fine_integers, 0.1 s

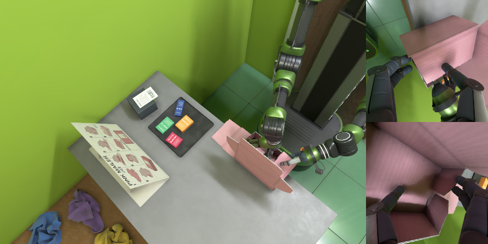R 601 -20 47, 40 -34 -85, 45 -74 50, 100, tips 0 -56 145, 12 63 145, -12 59 147. L 540 124 87, 36 -46 -81, 85 -21 49, 60, tips 0 39 146, 12 -40 147, -12 -37 147. Base. Camera 1033 159 1304, -23 -38 -90, -71 70 -12
60063,-1964,4735,25335,7684,3986,9956,0,-5561,14531,1151,6309,14544,-1151,5901,14671,54036,12359,8718,20580,14578,416,6026,0,3885,14552,1152,-3957,14664,-1152,-3746,14693,0,0,0

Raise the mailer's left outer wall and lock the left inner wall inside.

60151,-2525,3282,25053,7645,3862,9977,0,-5937,14563,1151,5619,14700,-1151,5758,14688,54741,12324,8551,20731,14183,548,7766,0,5414,14548,1151,-4743,14665,-1152,-4612,14690,-1,12,1
